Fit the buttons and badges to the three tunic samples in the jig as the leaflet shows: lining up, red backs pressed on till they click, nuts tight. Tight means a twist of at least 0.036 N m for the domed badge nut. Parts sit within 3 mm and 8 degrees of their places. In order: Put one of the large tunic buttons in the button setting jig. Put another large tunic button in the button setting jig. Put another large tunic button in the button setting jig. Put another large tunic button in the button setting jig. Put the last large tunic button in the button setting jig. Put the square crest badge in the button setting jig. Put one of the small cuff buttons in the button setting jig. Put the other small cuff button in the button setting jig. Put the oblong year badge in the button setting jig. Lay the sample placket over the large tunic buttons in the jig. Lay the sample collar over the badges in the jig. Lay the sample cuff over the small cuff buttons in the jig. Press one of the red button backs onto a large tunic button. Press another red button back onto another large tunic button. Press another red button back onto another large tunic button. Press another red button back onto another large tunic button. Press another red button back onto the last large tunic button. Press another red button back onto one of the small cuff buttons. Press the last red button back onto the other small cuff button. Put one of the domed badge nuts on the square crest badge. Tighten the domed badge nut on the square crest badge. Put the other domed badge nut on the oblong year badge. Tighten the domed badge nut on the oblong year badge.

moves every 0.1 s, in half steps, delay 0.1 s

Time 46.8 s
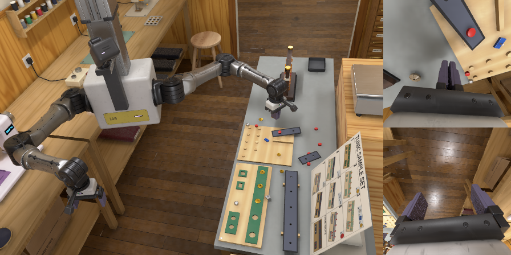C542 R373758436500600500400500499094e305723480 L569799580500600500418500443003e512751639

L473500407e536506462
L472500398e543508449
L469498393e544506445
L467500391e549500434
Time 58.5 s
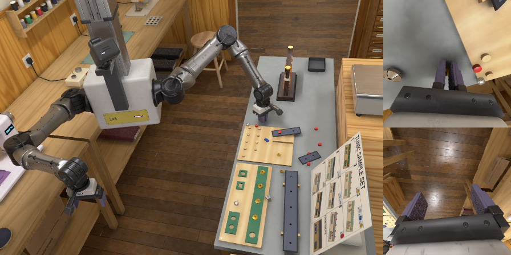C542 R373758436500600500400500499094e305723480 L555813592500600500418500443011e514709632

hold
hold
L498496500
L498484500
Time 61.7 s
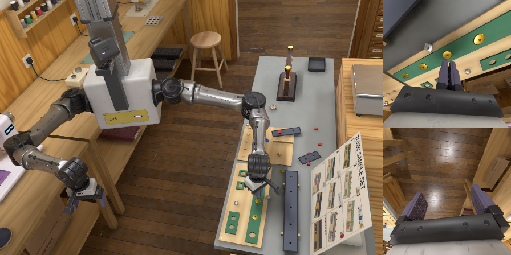C542 R373758436500600500400500499094e305723480 L530799461499600501418500443002e536750542

L478500389
L480502390
L482502399
L485504412
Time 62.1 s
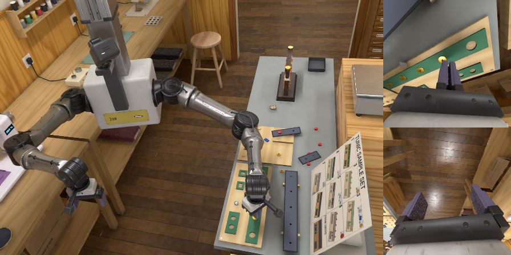C542 R373758436500600500400500499094e305723480 L525799437499600501418499443002e523755518

L489512436
L495520464
L501524486
L505524497
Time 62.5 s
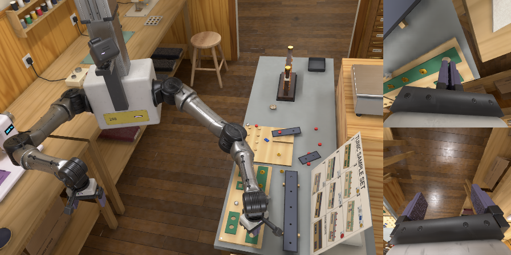C542 R373758436500600500400500499094e305723480 L522802422499600501418500443002e510755503

L504522501
L500516500
L500512500
hold
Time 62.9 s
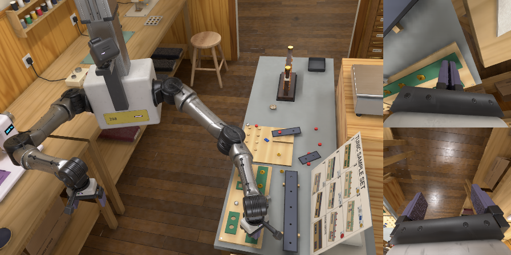C542 R373758436500600500400500499094e305723480 L522806422500600500418500443002e509757502

L500502500
hold
L500500500
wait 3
L502500500
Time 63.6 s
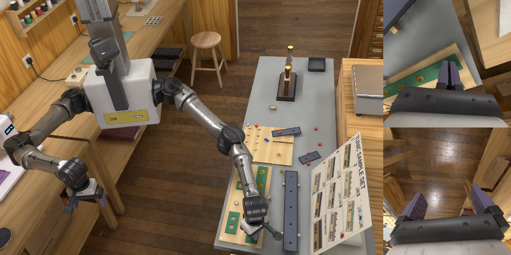C542 R373758436500600500400500499094e305723480 L522807422500600500418500443002e508757502

L502502500
L502506500
L500510500
L500512500
L500512500
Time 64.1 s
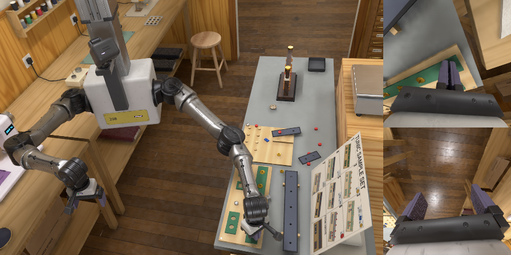C542 R373758436500600500400500499094e305723480 L522808422500600500418500443002e508758502

L500510500
L500508500
hold
hold
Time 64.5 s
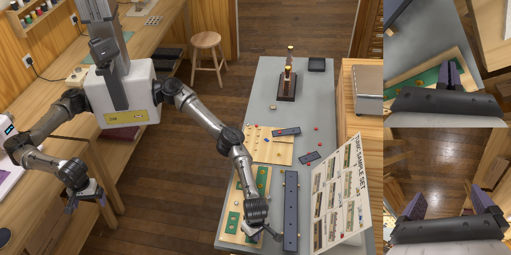C542 R373758436500600500400500499094e305723480 L522810422499600500418500443002e508759502

hold
L500504500500500500510
L500504500500500500508
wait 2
L500504500
hold
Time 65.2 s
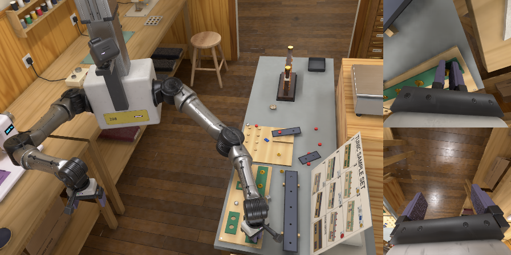C542 R373758436500600500400500499094e305723480 L522810422499600500418500443011e507759502

L500498500
L500486500e505488503
L501468502e513480505
L503450503
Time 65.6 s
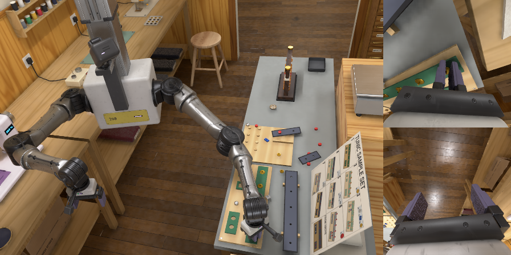C542 R373758436500600500400500499094e305723480 L522808422499600500418500443010e508758502

L509454515
L517474533
L527494556
L539500577500500500500
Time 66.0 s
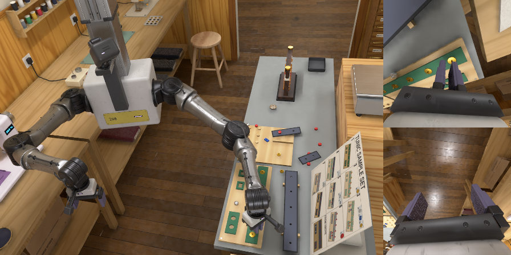C542 R373758436500600500400500499094e305723480 L525801427500600500418500443010e514754506

L546500590500502500500
L549500594
L549500594
L547500594
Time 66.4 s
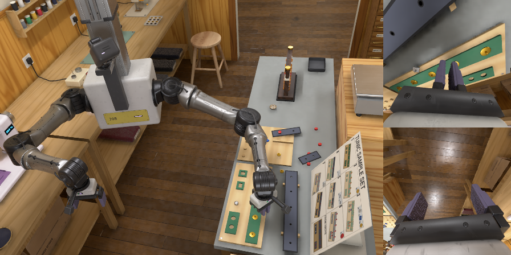C542 R373758436500600500400500499094e305723480 L535801446500600500417500444010e528755525

L543502583500502500500
L535504566
L522506545
L511506523
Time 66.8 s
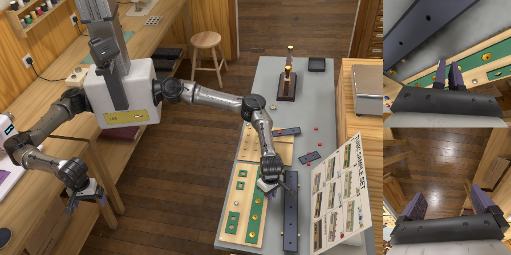C542 R373758436500600500400500499094e305723480 L543801463501600500417500445010e537750543

L504508509
L501510502
L500508500
L500506500
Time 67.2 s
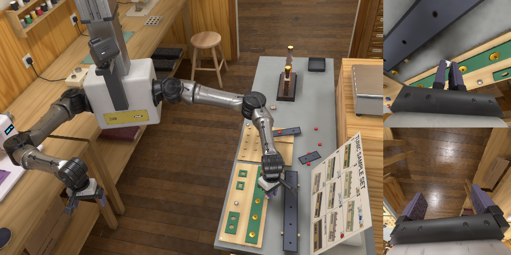C542 R373758436500600500400500499094e305723480 L544803465500600500417500445010e538750546

hold
L500502500
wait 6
L500502498
L500506498500498500500
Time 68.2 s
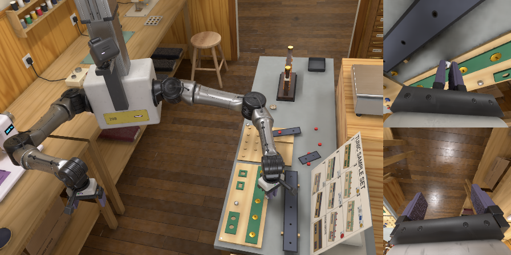C542 R373758436500600500400500499094e305723480 L544804465500600500417500445010e538750546

L500516498
L500524500e499500496
L500526500
L500520500
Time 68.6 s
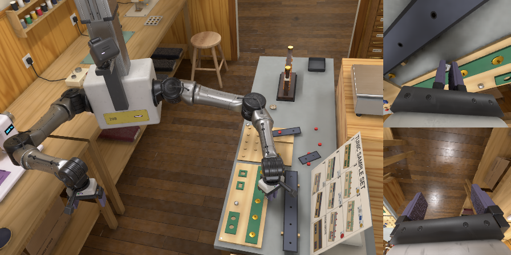C542 R373758436500600500400500499094e305722480 L544807465500600500417500444010e537750545

L500514500
L500506500500500500489
L500502500
hold
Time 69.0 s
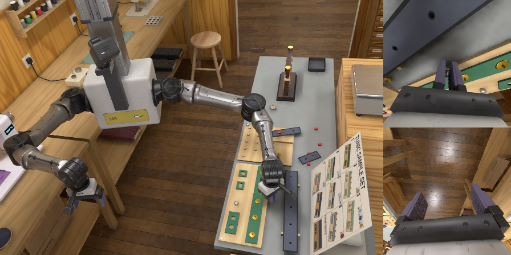C542 R373758436500600500400500499094e305722480 L544810464500600500417500444010e537751545

hold
hold
hold
L500498500
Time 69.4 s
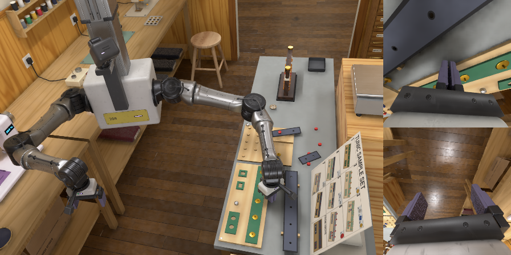C542 R373758436500600500400500499094e305722480 L544810464500600500417500444003e537751545

L500486500
L500470500
L500454502
L496446507500494502500
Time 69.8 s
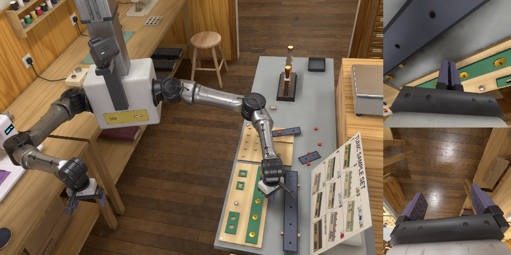C542 R373758436500600500400500499094e305722480 L544807465500600500417500444003e537750545

L486460525501482502500
L474484547502468500500
L459498572500452500500
L449500590500440500500
